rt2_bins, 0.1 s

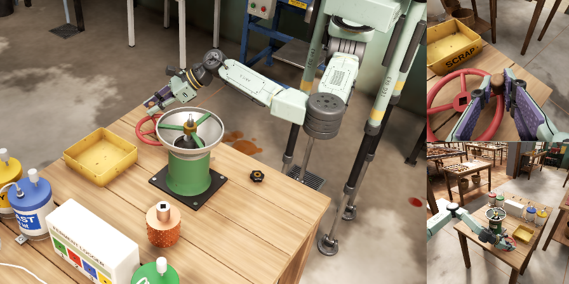R 672 -407 75, 57 -56 -61, -70 -71 0, 19. Base. Camera 1479 342 902, -63 -41 -66, -58 81 6

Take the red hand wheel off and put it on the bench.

0 128 128 122 128 128 128 254 128 128 128
